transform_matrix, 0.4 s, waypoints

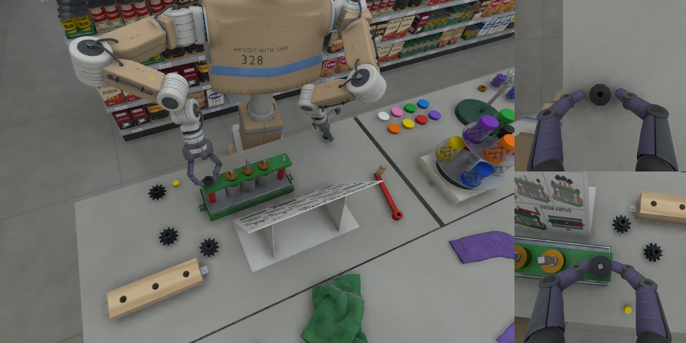R 409 -270 176, 46 12 -88, 26 -97 0, 28, tips 0 -22 146, 0 22 147. L 174 264 24, -9 47 -88, 98 19 0, 45, tips 0 31 146, 0 -31 147. Base. Camera 885 -230 944, -52 14 -84, 20 98 3
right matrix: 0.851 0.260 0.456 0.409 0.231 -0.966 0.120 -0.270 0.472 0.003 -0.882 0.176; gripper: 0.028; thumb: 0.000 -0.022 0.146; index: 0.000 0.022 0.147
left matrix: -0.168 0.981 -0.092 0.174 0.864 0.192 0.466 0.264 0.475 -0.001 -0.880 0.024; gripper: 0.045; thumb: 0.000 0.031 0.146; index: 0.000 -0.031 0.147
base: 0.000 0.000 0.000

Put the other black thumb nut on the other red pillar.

right matrix: 0.851 0.260 0.457 0.409 0.231 -0.966 0.120 -0.270 0.472 0.003 -0.881 0.176; gripper: 0.013; thumb: 0.000 -0.013 0.143; index: 0.000 0.009 0.142
left matrix: -0.170 0.981 -0.088 0.174 0.868 0.192 0.459 0.264 0.467 0.001 -0.884 0.019; gripper: 0.040; thumb: 0.000 0.026 0.146; index: 0.000 -0.025 0.147
